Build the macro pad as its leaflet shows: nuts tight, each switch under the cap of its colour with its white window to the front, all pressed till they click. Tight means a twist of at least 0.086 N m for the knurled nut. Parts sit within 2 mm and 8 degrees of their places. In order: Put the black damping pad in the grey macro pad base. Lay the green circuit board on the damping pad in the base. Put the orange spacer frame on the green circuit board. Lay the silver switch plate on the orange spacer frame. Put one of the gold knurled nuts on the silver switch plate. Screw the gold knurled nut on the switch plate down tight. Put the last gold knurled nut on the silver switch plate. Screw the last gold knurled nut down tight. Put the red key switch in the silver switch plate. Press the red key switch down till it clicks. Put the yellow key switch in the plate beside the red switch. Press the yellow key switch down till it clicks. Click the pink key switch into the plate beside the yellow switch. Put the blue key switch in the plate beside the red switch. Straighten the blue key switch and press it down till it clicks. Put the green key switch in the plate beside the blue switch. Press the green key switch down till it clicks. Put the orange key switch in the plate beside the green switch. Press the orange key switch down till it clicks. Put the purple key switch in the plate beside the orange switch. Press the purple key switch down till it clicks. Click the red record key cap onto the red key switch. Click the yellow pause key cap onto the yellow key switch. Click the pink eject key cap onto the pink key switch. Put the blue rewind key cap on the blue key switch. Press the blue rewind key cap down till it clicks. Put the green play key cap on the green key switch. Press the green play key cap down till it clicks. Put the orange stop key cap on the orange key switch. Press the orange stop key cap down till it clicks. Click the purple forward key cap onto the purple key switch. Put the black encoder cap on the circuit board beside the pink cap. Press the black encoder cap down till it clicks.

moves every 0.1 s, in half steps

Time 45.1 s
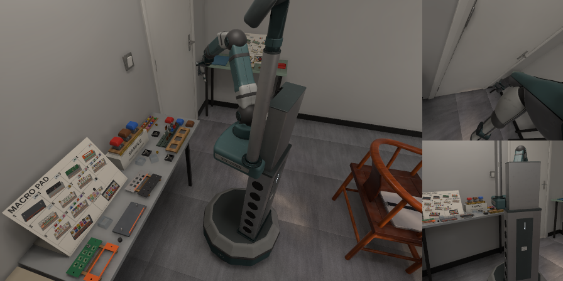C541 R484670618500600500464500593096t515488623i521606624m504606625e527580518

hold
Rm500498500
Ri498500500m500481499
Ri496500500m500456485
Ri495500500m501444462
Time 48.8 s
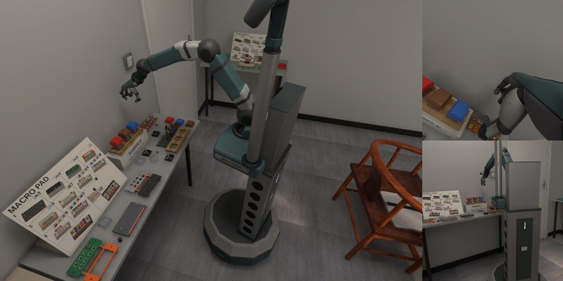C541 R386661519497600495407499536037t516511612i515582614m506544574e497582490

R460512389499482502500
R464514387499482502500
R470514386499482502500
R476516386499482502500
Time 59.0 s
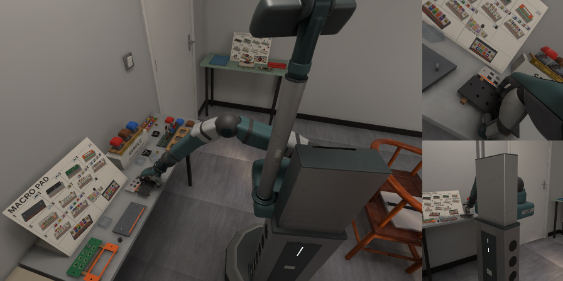C541 R419735432494599488407499537033t516514608i516582609m506544574e515625418

hold
Rt500505499i501495498m500500497
Rm500500497
Rm500500497
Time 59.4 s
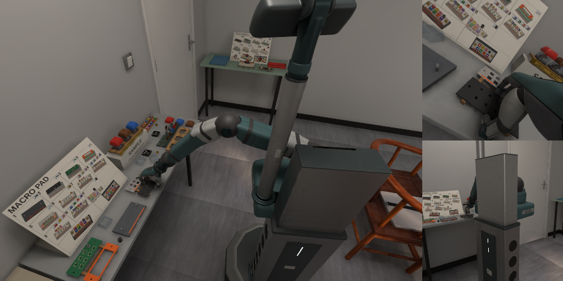C541 R419735432494599488407499537033t515513611i516580611m506544571e515625418

R500496500i500496499m500500497
R500492500m500500497
R502490501
R502492501m500500497
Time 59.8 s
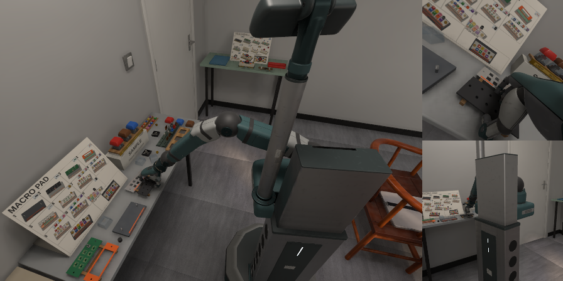C541 R419734432494599488407498537033t515513610i515580611m506544567e516624418

hold
hold
hold
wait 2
R500482500
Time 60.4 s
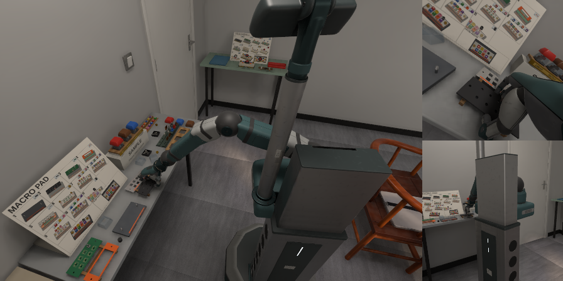C541 R419734432494599488407499537033t515513610i515580611m506544565e516624418

R500466497
R492450491
R483450483498498499500
R470464470
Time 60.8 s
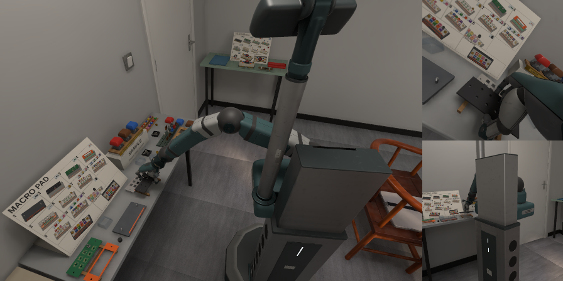C541 R419726431494599488407499536033t515513610i515580611m506544565e517619417

R461486459497496497500
R464498462
R472500471498498499500
R487500484
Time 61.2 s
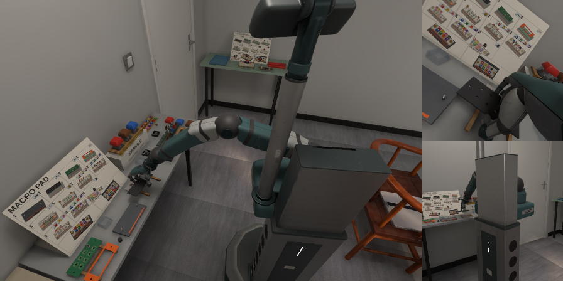C541 R411723423496599486406501534033t515513610i515580611m506544565e515624414

hold
hold
hold
hold
B496500502
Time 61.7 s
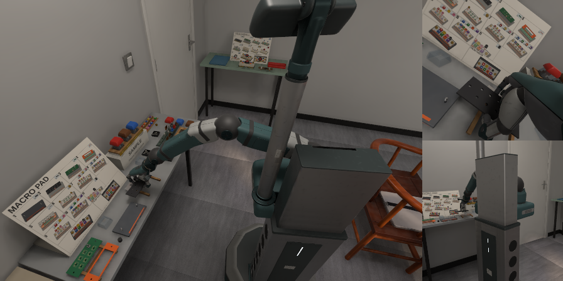C541 R410723423496599485406501534033t515513610i515580611m506544565e515624413

R500498500500500500500 B483500508
B467499517
B455499524
R499500494 B453499525
